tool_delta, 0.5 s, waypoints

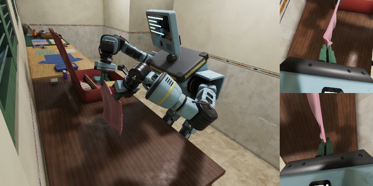R -189 394 874, -11 95 -30, -83 -26 -50, 3. L -87 391 713, -47 79 40, 80 19 57, 4. Base. Camera 654, 3 45 89, 100 -6 0

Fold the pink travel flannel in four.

R494453520499501500498 L482546520499499499499 B500500500
